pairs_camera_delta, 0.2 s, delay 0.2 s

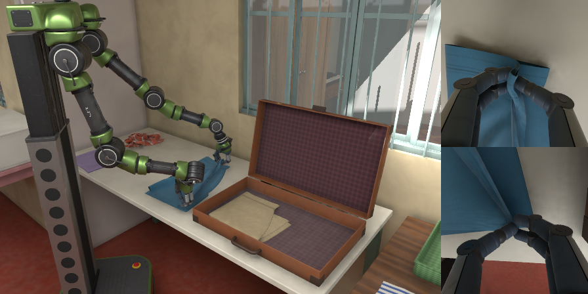R -167 251 1672, -8 81 58, 67 47 -57, 0, tips 0 -5 141, 12 8 144, -12 5 143. L 5 85 2064, -11 73 67, 81 46 -37, 0, tips 0 6 141, 12 -10 144, -12 -10 144. Base. Camera 1699, -2 -92 -39

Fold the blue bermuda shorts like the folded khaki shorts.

R: position x=+1 y=+5 z=-2 rotation rx=-0.9 ry=-0.5 rz=-0.3 thumb thumb_x=+0 thumb_y=+21 thumb_z=-13 index index_x=+0 index_y=-19 index_z=-9 middle middle_x=+0 middle_y=-17 middle_z=-9 | L: position x=+2 y=+2 z=-1 rotation rx=-0.4 ry=+0.4 rz=+0.1 thumb thumb_x=+0 thumb_y=-21 thumb_z=-12 index index_x=+0 index_y=+19 index_z=-9 middle middle_x=+0 middle_y=+20 middle_z=-10 | base forward=+0 left=+0 turn_left=+0.0
